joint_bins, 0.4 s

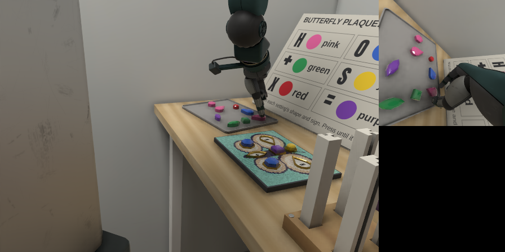R joints 15 90 88 -39 -29, 556 -140 33, 4 -32 -95, 99 13 0, 15, tips 15 26 124, 15 68 125, 6 43 74. Torso joints 940. Base. Camera -175 -226 262, 87 33 -37, 37 -93 3

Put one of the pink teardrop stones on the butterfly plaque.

128 135 121 129 128 41 128 128 128 128 128 128 128 128 128 128 128 128 128
